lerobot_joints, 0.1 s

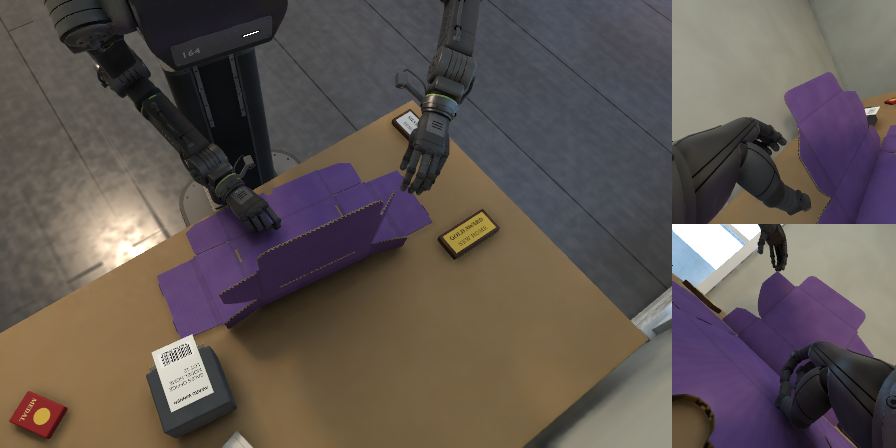R joints -32 -1 -20 113 -14 -2 3, 375 -33 12, 65 21 -73, 69 22 69, 0, tips 14 37 87, 18 46 88, 5 37 57, -8 35 51, -18 34 46. L joints 17 72 -27 122 86 -25 2, 480 201 224, 24 -51 -83, -77 42 -48, 66, tips 13 0 104, 17 -79 106, 3 -79 105, -11 -79 102, -22 -77 91. Torso joints 734. Base. Camera 903 -150 1038, -42 21 -88, 43 90 1
{"right_j1.pos": -32.4, "right_j2.pos": -0.7, "right_j3.pos": -19.6, "right_j4.pos": 113.0, "right_j5.pos": -13.8, "right_j6.pos": -2.1, "right_j7.pos": 2.7, "right_grip.pos": 0, "right_thumb_x.pos": 13.9, "right_thumb_y.pos": 37.2, "right_thumb_z.pos": 86.8, "right_index_x.pos": 18.3, "right_index_y.pos": 45.7, "right_index_z.pos": 88.0, "right_middle_x.pos": 5.5, "right_middle_y.pos": 36.6, "right_middle_z.pos": 57.4, "right_ring_x.pos": -8.3, "right_ring_y.pos": 34.7, "right_ring_z.pos": 51.0, "right_little_x.pos": -17.7, "right_little_y.pos": 34.1, "right_little_z.pos": 45.7, "left_j1.pos": 17.4, "left_j2.pos": 72.0, "left_j3.pos": -27.0, "left_j4.pos": 121.9, "left_j5.pos": 85.8, "left_j6.pos": -24.5, "left_j7.pos": 2.4, "left_grip.pos": 82, "left_thumb_x.pos": 12.7, "left_thumb_y.pos": -0.2, "left_thumb_z.pos": 104.3, "left_index_x.pos": 17.4, "left_index_y.pos": -78.9, "left_index_z.pos": 105.7, "left_middle_x.pos": 3.0, "left_middle_y.pos": -79.0, "left_middle_z.pos": 105.2, "left_ring_x.pos": -10.7, "left_ring_y.pos": -79.0, "left_ring_z.pos": 102.3, "left_little_x.pos": -22.3, "left_little_y.pos": -76.5, "left_little_z.pos": 91.1, "t1.pos": 734.3, "forward.pos": 0.0, "left.pos": 0.0, "turn_left.pos": 0.0}

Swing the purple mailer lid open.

{"right_j1.pos": -31.7, "right_j2.pos": -0.9, "right_j3.pos": -19.1, "right_j4.pos": 110.4, "right_j5.pos": -13.7, "right_j6.pos": 0.3, "right_j7.pos": 2.9, "right_grip.pos": 1, "right_thumb_x.pos": 13.6, "right_thumb_y.pos": 29.5, "right_thumb_z.pos": 88.7, "right_index_x.pos": 18.6, "right_index_y.pos": 47.6, "right_index_z.pos": 91.2, "right_middle_x.pos": 5.5, "right_middle_y.pos": 36.6, "right_middle_z.pos": 57.5, "right_ring_x.pos": -8.4, "right_ring_y.pos": 34.7, "right_ring_z.pos": 51.2, "right_little_x.pos": -17.4, "right_little_y.pos": 34.2, "right_little_z.pos": 45.6, "left_j1.pos": 14.8, "left_j2.pos": 64.2, "left_j3.pos": -22.4, "left_j4.pos": 127.2, "left_j5.pos": 53.2, "left_j6.pos": -30.3, "left_j7.pos": 35.4, "left_grip.pos": 82, "left_thumb_x.pos": 12.8, "left_thumb_y.pos": -0.2, "left_thumb_z.pos": 104.4, "left_index_x.pos": 17.4, "left_index_y.pos": -79.1, "left_index_z.pos": 105.7, "left_middle_x.pos": 3.0, "left_middle_y.pos": -79.2, "left_middle_z.pos": 105.2, "left_ring_x.pos": -10.8, "left_ring_y.pos": -78.8, "left_ring_z.pos": 102.2, "left_little_x.pos": -22.9, "left_little_y.pos": -79.5, "left_little_z.pos": 89.5, "t1.pos": 733.3, "forward.pos": 0.0, "left.pos": -0.1, "turn_left.pos": 0.0}
